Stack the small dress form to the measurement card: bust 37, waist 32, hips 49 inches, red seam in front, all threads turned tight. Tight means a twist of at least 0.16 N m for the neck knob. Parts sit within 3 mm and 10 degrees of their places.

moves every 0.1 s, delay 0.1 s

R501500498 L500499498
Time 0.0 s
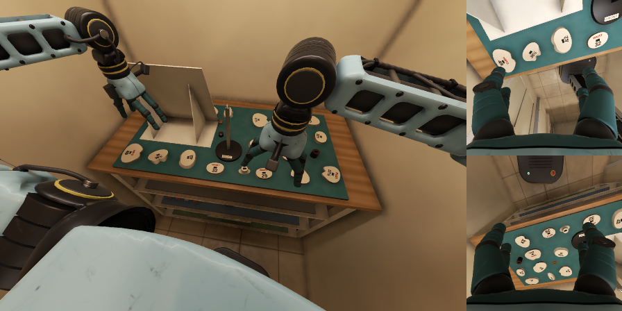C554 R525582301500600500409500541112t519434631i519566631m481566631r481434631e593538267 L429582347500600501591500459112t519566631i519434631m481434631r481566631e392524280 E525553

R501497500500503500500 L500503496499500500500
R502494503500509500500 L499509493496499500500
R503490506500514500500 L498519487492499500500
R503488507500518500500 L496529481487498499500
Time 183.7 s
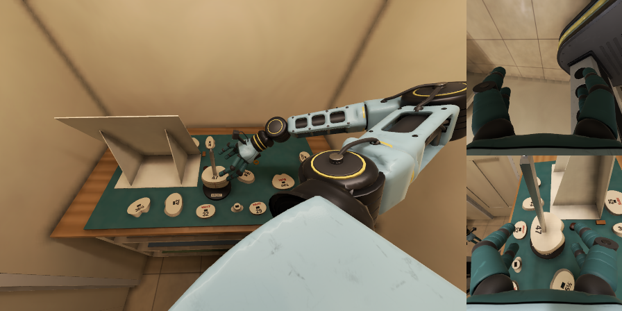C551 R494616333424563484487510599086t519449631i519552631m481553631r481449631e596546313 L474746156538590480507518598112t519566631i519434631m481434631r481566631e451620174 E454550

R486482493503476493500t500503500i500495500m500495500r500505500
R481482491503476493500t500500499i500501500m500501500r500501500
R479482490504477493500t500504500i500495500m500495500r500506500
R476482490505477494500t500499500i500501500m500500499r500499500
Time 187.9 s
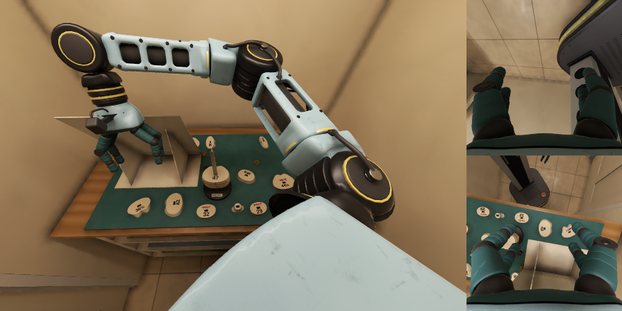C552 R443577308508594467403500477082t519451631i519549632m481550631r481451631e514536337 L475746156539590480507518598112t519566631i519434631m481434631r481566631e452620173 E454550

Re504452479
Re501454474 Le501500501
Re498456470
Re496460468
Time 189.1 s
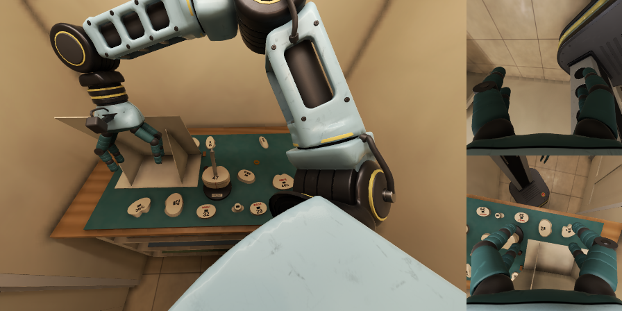C552 R443577308508594467403500477082t519451631i519549632m481550631r481451631e514510322 L475746156539590480507518598112t519566631i519434631m481434631r481566631e452620174 E454550

R501540499e498527521
R501551500e497538526
R501559500e496546528
R501563500e496549525
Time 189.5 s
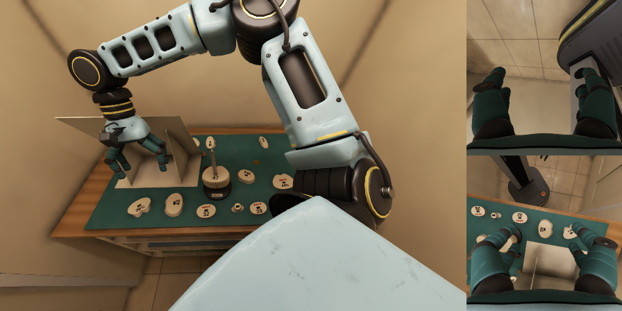C552 R443587308508594467403500477082t519451631i519549632m481550631r481451631e513517327 L475746156539590480507518598112t519566631i519434631m481434631r481566631e452620174 E454550

R501564498e494546520
R501565499e493546515 Le500500500
R501566499
R501566499
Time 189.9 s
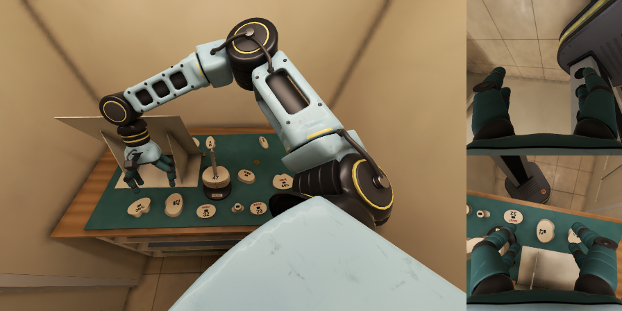C552 R443608308508594466403500477082t519451631i519549632m481550631r481451631e511532334 L475746155538590480507518598112t519566631i519434631m481434631r481566631e452620174 E454550

R500562499
R501556499
R501546499e490523498
R501535499
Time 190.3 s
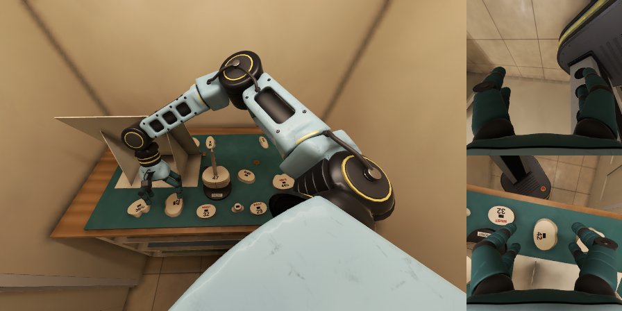C552 R443628308508594466403501477082t519451631i519549632m481550631r481451631e507544336 L475746156539590480507518598112t519566631i519434631m481434631r481566631e452620173 E454550

R501521499
R501510499
R501503500
hold
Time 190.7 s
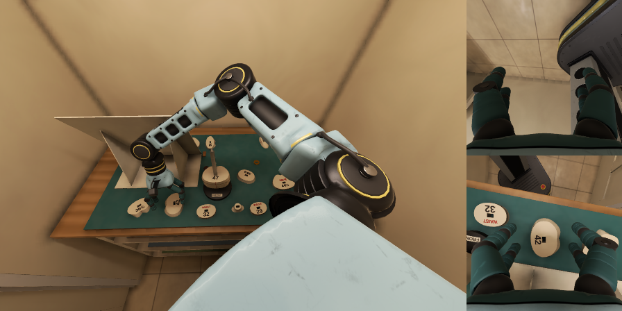C552 R443638307508594466403500477082t519451631i519549632m481550631r481451631e505549335 L475746156539590480507518598112t519566631i519434631m481434631r481566631e452620173 E454550

hold
hold
R501508500
R501516499
R501525499
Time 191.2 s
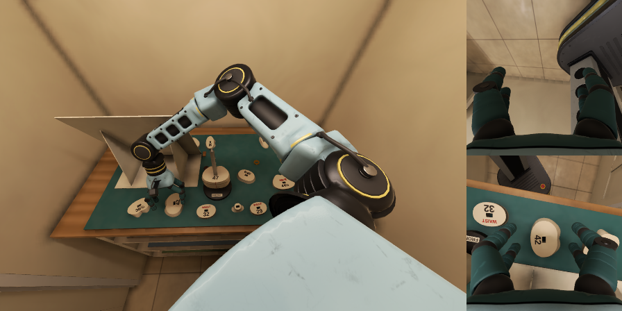C552 R443639308508594467403500477082t519451631i519549632m481550631r481451631e504550335 L475746156539590480507518598112t519566631i519434631m481434631r481566631e452620173 E454550

R501528499
R501526499
R501521499t500506500i500495500m500494500r500506500
R501514500501500501500t500512500i500489500m500488500r500512500
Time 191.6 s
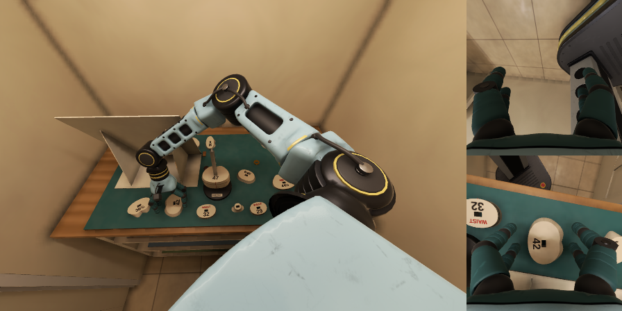C552 R443647307508594466403500477082t519451631i519549632m481550631r481451631e503555334 L475746156539590480507518598112t519566631i519434631m481434631r481566631e452620173 E454550

Rt500512500
R501503500t500512500i500489500m500489500r500511500
Rt500512500i500489500m500488500r500512500
Rt500512500i500489500m500501500r500499500
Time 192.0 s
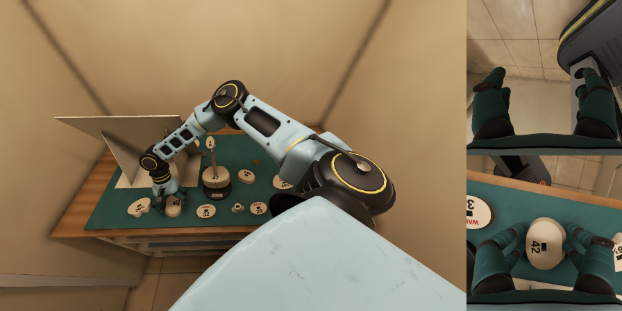C552 R443650307508594467403500477059t519464631i519539632m481540631r481461631e502557334 L475746156539590480507518598112t519566631i519434631m481434631r481566631e452620173 E454550

Rt500511500i500488500
Rt500505500i500489500
Rt500504500i500494500
Rt500501500i500498499m500498500r500502500
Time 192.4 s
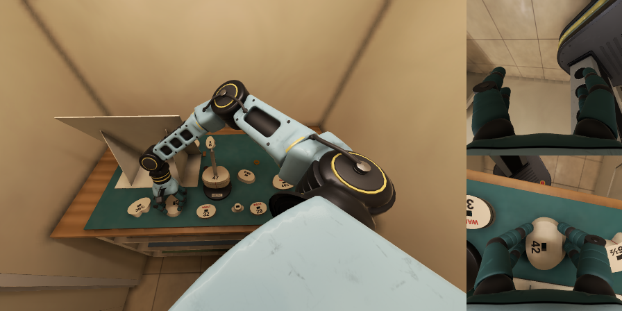C552 R443650308507594467403500477032t519477631i519526632m481541631r481460631e502557334 L475746156539590480507518598112t519566631i519434631m481434631r481566631e452620173 E454550

Rt500504499i500494498m500492500r500508500
Rt500505498i500493497m500490499r500509499
Rt500505498i500493498m500490499r500510499
hold
